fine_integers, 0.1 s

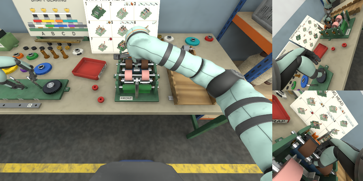R 603 0 89, 0 -3 -100, 100 -2 0, 18, tips 12 25 104, 18 55 106, 4 55 105. L 412 347 191, 0 -1 -100, -91 42 0, 27, tips 13 -20 104, 18 -59 105, 3 -59 106. Base. Head 0 42. Camera 197 2 460, 56 0 -83, 0 -100 0
60257,-25,8941,22251,21829,-286,1772,1247,2478,10433,1826,5477,10557,374,5543,10508,41204,34698,19102,16836,-26483,69,2676,1280,-1995,10402,1793,-5943,10548,292,-5918,10552,0,0,0,15,7338

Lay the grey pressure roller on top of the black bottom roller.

60259,-28,8963,22251,21826,-283,2149,1258,2337,10432,1823,5677,10559,376,5680,10510,41199,34708,19107,16838,-26484,63,2671,1302,-2009,10402,1788,-6005,10540,295,-5915,10556,-4,2,0,4,7319
